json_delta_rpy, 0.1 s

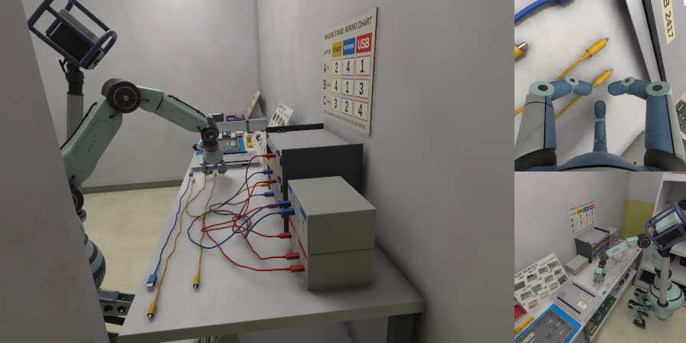R 458 389 27, 2 51 -86, 88 40 26, 27, tips 0 -21 132, 18 11 132, -19 11 133. Base. Camera 536 -974 448, 8 95 -31, 99 -10 -6

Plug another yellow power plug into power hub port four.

{"arm": {"grip": 0.17, "thumb": {"thumb_x": 0.0, "thumb_y": 3.0, "thumb_z": 0.0}, "index": {"index_x": -2.1, "index_y": -1.1, "index_z": 0.0}, "middle": {"middle_x": 1.2, "middle_y": -0.4, "middle_z": -0.2}}}
